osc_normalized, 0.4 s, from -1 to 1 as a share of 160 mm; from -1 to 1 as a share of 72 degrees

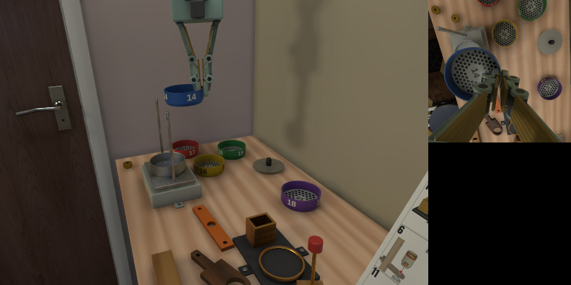R 647 709 1101, 1 0 -100, 95 -30 1, 3. Camera 408 -43 1273, 31 87 -39, 94 -35 -3

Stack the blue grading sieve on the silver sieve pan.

[-0.262, 0.143, -0.178, -0.005, 0.001, 0.026, 1.00]
